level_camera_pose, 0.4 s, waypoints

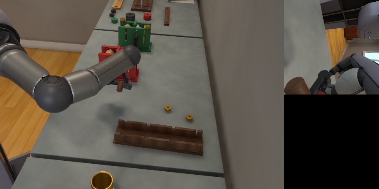R -106 619 832, 7 85 52, -100 2 9, 8, tips 13 23 104, 14 51 105, 5 38 53, -9 35 47. Base. Camera 1515, 2 64 77, 100 -4 0
R473655458507585552400502509008t500500500i500500500m500500500r500500500 B500500500

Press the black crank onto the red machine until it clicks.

R482655481505585553400500509000t503527489i505474488r500501499
